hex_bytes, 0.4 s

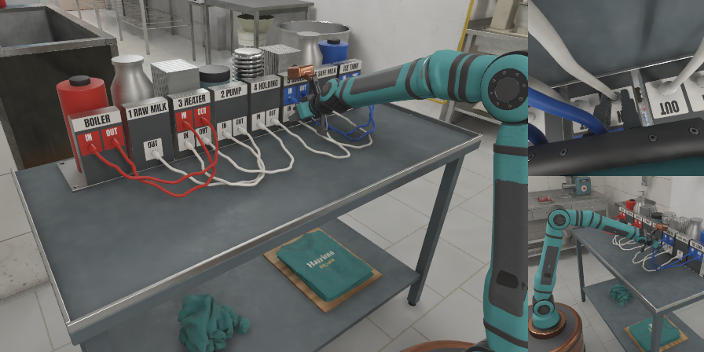R 116 510 1263, -49 58 65, -80 0 -60, 16. Camera 568, 1 51 86, 100 -2 0

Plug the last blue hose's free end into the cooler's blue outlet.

7C07FA8597FB7CC7F1FF0
